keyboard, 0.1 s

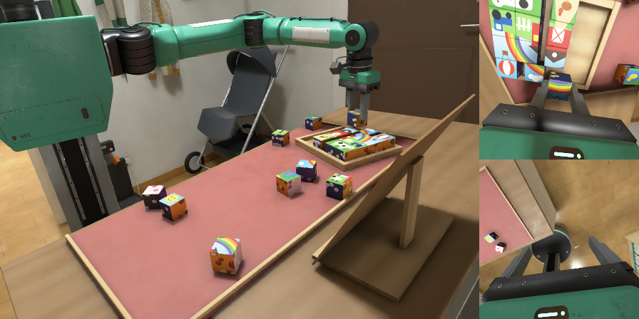R -501 55 373, 0 100 0, -89 0 -46, 110. L 307 292 900, 0 100 2, -39 -1 92, 39. Base. Camera 385, -4 41 91, 99 11 0

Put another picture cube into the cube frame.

L> a3 f6 s1 x4
